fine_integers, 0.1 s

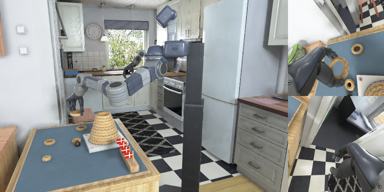R 457 -385 291, 1 0 -100, 98 20 1, 23, tips 15 28 124, 24 66 125, 6 65 125, -10 40 66, -22 39 60. L 544 266 175, 1 1 -100, -92 39 0, 71, tips 15 -5 124, 24 -91 126, 6 -91 125, -10 -42 56, -22 -41 51. Base. Camera -175 1310 547, 27 -94 -22, -96 -28 -1
45739,-38534,29085,19787,24350,73,2296,1482,2773,12440,2366,6591,12493,637,6547,12500,-973,3992,6572,-2157,3868,5950,54404,26576,17529,-17291,26119,14,7098,1504,-464,12424,2402,-9055,12560,613,-9068,12532,-997,-4195,5614,-2173,-4092,5124,0,0,0

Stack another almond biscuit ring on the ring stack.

45737,-38546,29064,19788,24344,67,2277,1468,2781,12439,2364,6596,12492,635,6553,12498,-979,4010,6514,-2137,3862,5951,49621,26588,20179,-15364,27427,-85,5649,1604,-1923,12398,2321,-8218,12604,622,-8355,12493,-1046,-4149,5624,-2131,-4096,5114,-4,6,-1
